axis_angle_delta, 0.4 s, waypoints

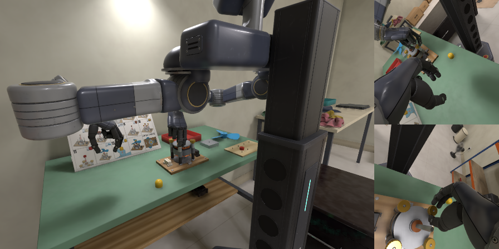R 282 103 119, 12 1 -99, -93 36 -11, 24, tips 14 26 124, 24 65 125, 6 65 125, -10 41 60, -21 40 54. L 320 385 152, 1 0 -100, 35 94 0, 40, tips 15 -19 124, 24 -74 125, 7 -74 125, -10 -40 66, -22 -39 59. Base. Camera -312 503 388, 78 -58 -26, -60 -80 -2

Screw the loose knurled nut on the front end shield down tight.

right position: 0.0 0.0 -0.6; rotation: 0.00 0.00 1.00 26.1; gripper: 2.4; thumb: 0.0 0.0 0.0; index: 0.0 0.0 0.0; middle: 0.0 0.1 0.1; ring: 0.0 0.0 0.4; little: 0.1 -0.1 0.5
left position: 0.0 0.0 0.0; thumb: 0.0 0.0 0.0; index: 0.0 0.0 0.0; middle: 0.0 0.0 0.0; ring: 0.0 0.0 0.0; little: 0.0 0.0 0.0
